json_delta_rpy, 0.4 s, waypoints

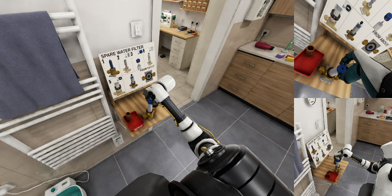R 488 -372 153, 0 1 -100, 100 -5 -1, 24, tips 14 27 124, 24 66 125, 6 67 125, -10 40 59, -21 40 53. Base. Head -35 43. Camera 69 -53 684, 59 -41 -69, -57 -82 1

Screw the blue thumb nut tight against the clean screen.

{"arm": {"position": {"x": 1.2, "y": -0.2, "z": 0.6}, "rotation": {"roll": -0.2, "pitch": -0.1, "yaw": -51.0}, "grip": 0.10, "thumb": {"thumb_x": 3.0, "thumb_y": 13.0, "thumb_z": -3.0}, "index": {"index_x": -0.9, "index_y": -5.1, "index_z": -1.8}, "middle": {"middle_x": 0.0, "middle_y": -5.1, "middle_z": -1.6}, "ring": {"ring_x": 0.0, "ring_y": 0.9, "ring_z": -1.7}, "little": {"little_x": -0.1, "little_y": 1.2, "little_z": -2.3}}, "base": {"forward": 0.0, "left": -0.2, "turn_left": 0.0}}
